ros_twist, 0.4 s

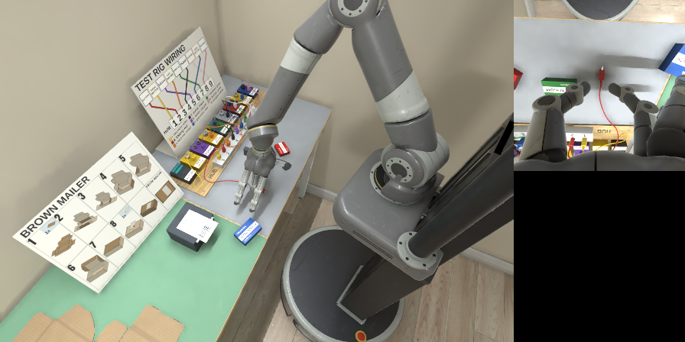R 441 122 865, 0 0 -100, -22 98 0, 31, tips 0 -28 176, 30 125 157, 0 26 178, -30 124 157. Base. Camera 64 595 1777, 37 -44 -82, -76 -65 0

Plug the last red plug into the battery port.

twist: {linear: {x: -0.001, y: 0.010, z: -0.056}, angular: {x: 0.01, y: -0.01, z: 0.25}}
gripper: {position: 0.021}
thumb: {thumb_x: 0.000, thumb_y: 0.013, thumb_z: 0.000}
index: {index_x: 0.000, index_y: 0.000, index_z: 0.000}
middle: {middle_x: 0.000, middle_y: -0.012, middle_z: 0.000}
ring: {ring_x: 0.000, ring_y: 0.000, ring_z: 0.000}
cmd_vel: {linear: {x: 0.000, y: 0.000}, angular: {z: 0.000}}
